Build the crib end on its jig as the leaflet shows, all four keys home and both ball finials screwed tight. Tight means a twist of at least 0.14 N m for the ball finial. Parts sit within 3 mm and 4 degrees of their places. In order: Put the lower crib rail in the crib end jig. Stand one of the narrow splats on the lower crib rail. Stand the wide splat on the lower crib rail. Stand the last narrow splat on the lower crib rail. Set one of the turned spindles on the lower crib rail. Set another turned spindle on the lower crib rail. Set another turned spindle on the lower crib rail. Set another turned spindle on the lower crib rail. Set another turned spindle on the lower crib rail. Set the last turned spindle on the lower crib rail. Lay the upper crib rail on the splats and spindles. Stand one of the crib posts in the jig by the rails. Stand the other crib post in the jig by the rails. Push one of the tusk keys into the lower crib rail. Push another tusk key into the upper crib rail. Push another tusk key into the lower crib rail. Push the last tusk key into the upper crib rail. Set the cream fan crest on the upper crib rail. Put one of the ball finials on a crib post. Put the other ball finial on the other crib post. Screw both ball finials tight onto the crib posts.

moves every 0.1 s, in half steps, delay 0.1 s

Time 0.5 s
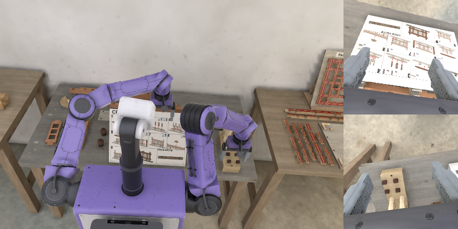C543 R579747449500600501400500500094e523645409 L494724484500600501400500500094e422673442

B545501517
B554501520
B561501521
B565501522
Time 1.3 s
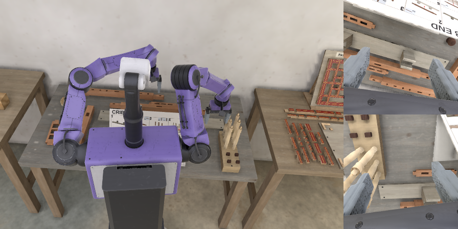C543 R565747508500600500401500488094e515645457 L476724533500600500401500488094e411673478

B556501519
B548501517
R502498494 L502496494 B539501514
B529500510
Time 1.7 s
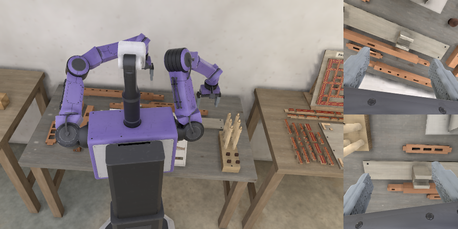C543 R555747538500600500402500482094e508645487 L465725558500600500402500482094e402673502

B517500505
B506500500
B500500492
B499500480
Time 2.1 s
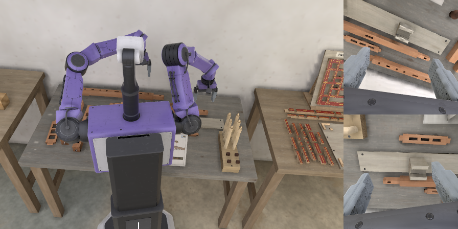C543 R554747543500600500402500482094e506645492 L464725562500600500402500482094e401673506

R502498496 L502500498 B501500467
L504502504 B502500455
B502500444
B502500436
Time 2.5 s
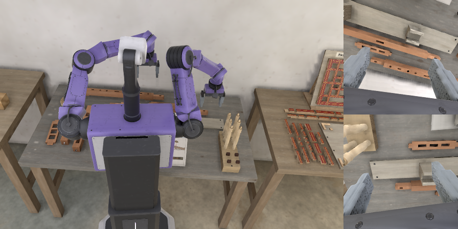C543 R567747531500600500400500494094e513645487 L480724562500600500400500494094e411673514

R504500496 B502500429
L501498496 B502500424
R502500498 B502500420
B502500420
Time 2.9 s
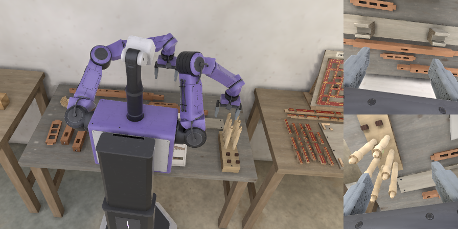C543 R585747508500600500401500516094e523645477 L507724557500600500401500516094e429673525

B503500421
B503500424
B502500429
B502500436
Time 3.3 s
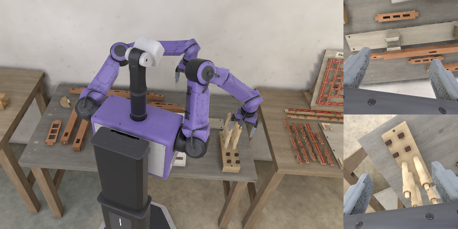C543 R597747484500600500407500535094e529645467 L530724548500600500407500535094e445673532

B502500445
R497500502 B502500455
B501500467
L497500502 B501500479
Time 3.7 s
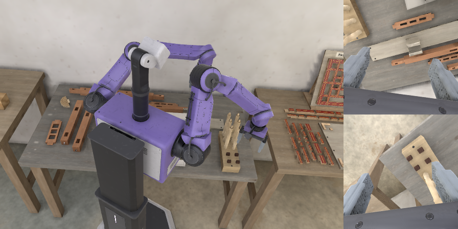C543 R603747464500600500413500550094e534645456 L547724537500600500413500550094e463673535

R498498504
hold
L497500503
hold
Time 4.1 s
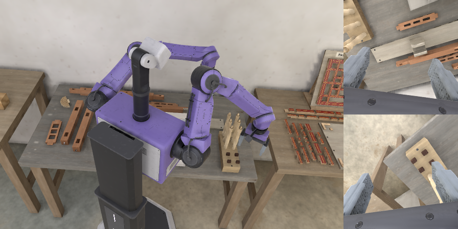C543 R603747462500600500414500551094e534645455 L548724536500600500414500552094e464673536

hold
hold
L481510511500492500461
L459522526500482500500
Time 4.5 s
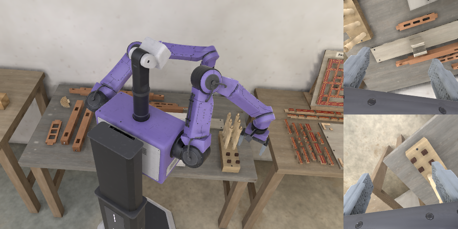C543 R603747462500600500414500551094e534645456 L548724537500600500414500551082e464673536

L425542547500466500500
L398556565500452500500
L380566577500444500500
L372570581500442500500
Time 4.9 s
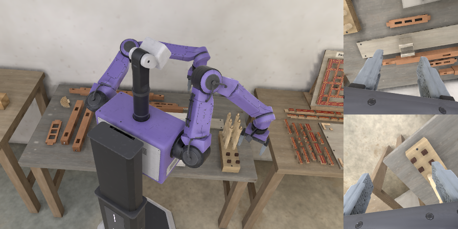C543 R603747462500600500414500551094e534645456 L534732545500600500405500531055e450674545

L368572582500440500500
L368572582498440501500
L366572580498440501500
L369572581498440501500
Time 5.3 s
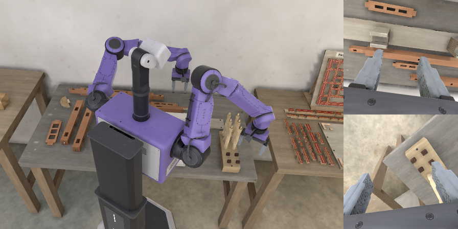C543 R603747462500600500414500551094e534645456 L514743558500600500400500499055e431679552

L368574582498440501500
L369574581500438500500
L368574582501438502500
L369572581501440502500
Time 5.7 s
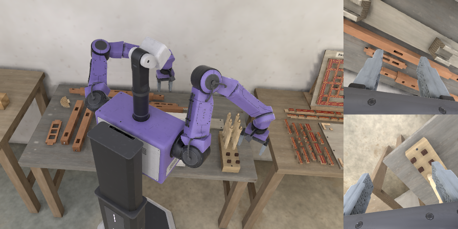C543 R603747462500600500414500551094e534645456 L494755571501600500406501467055e412685554

L369572581500440503500
L368572582498440501500
L368574582500440500500
L368574582500440500500
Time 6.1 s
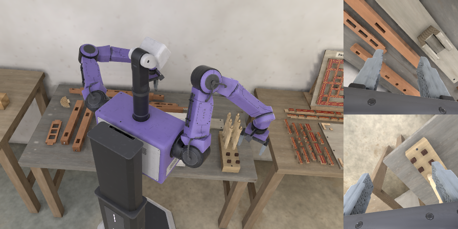C543 R603747462500600500414500551094e534645456 L476765583500600500419500442055e401690553

L368574582501440502500
L368572582501440502500
L368572582501440502500
L368572582501440502500
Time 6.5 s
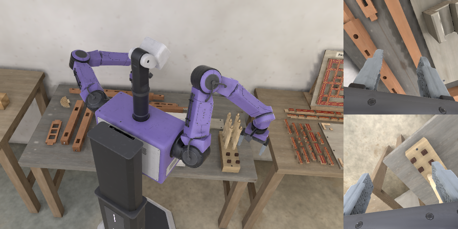C543 R603747462500600500414500551094e534645456 L453777597500600500445500416055e388699549

L368572582500438500500
L368572582500440500500
L372570581501442502500
L381566576501444502500
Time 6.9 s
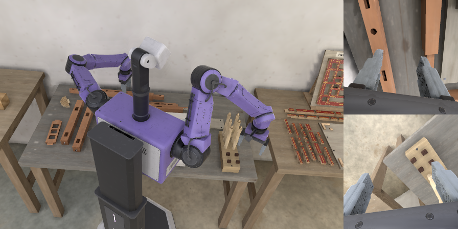C543 R603747462500600500414500551094e534645456 L432789610501600499475499403055e385704547

L404554562501456502500
L431538545503468500500
L459522526503482500500
hold
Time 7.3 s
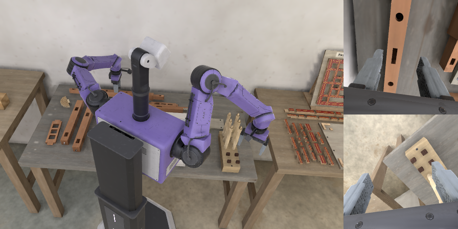C543 R603747463500600500414500551094e534645456 L420796618500600500494500400055e386707548

hold
L498500501500498500500
hold
hold
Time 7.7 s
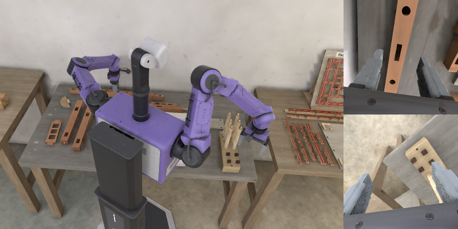C543 R603747462500600500414500551094e534645456 L419797618500600500497500400055e387707549

L502518506
L505538509
L505562509
L505574506
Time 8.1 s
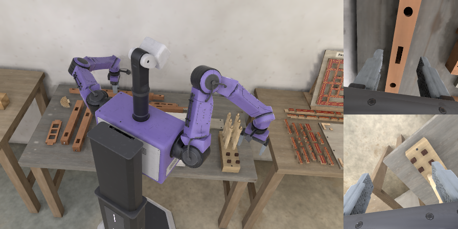C543 R603747462500600500414500551094e534645456 L419800619500600500498500400055e388708549

L503572503
L500560500
L500538500
L499520498
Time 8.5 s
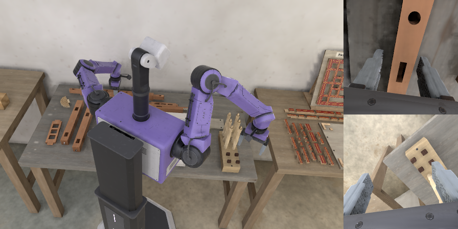C543 R603747463500600500414500551094e534645456 L419811620500600500497500400055e393714552

hold
L500502500
hold
L500500500500500500460
L500500500500500500460
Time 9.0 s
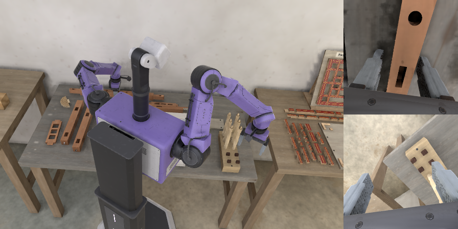C543 R603747462500600500414500551094e534645456 L419812620500600500497500400055e394714552

L500500500500500500460
L500500500500500500490
L500500500500500500490
L500500500500500500490
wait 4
L500476500
L500456500
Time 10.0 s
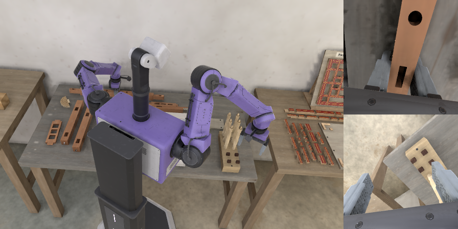C543 R603747462500600500414500551094e534645456 L419812620500600500497500400032e394714552

L501438502
L502436499
L500452497500500500500
hold
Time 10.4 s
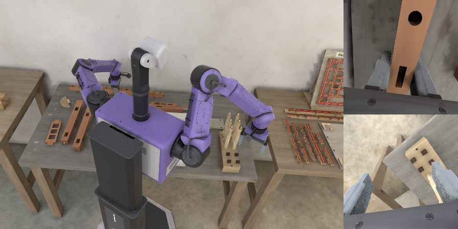C543 R603747463500600500414500551094e534645456 L419805620500600500497500400032e391711551

hold
hold
hold
hold
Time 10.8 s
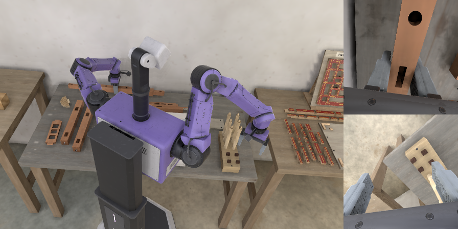C543 R603747463500600500414500551094e534645456 L419802620500600500497500400032e390709551

hold
hold
L503496500
hold
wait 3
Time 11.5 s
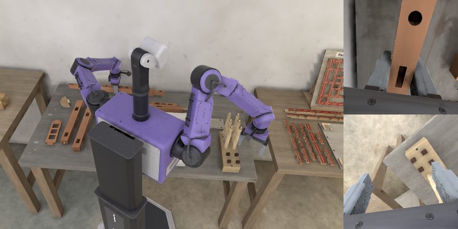C543 R603747463500600500414500551094e534645456 L419802620500600500497500400032e390709551

L518484487
L538472474
L566454455
L589442438
L604436428e487476490
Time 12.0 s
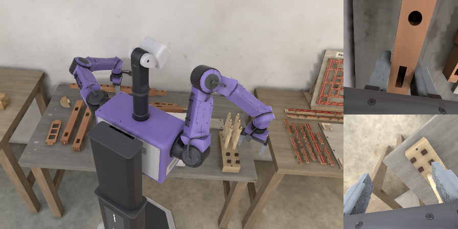C543 R603747463500600500414500551094e534645456 L425798616499600500498500400032e388706549

L610434423e492478494
L614438421e503480500
L616442421e512478505
L619448418
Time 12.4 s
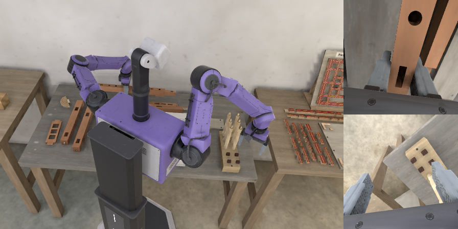C543 R603747463500600500414500551094e534645456 L442789604499600500498500400032e388703549

L621452417
L622460416
L622464416
L621472414
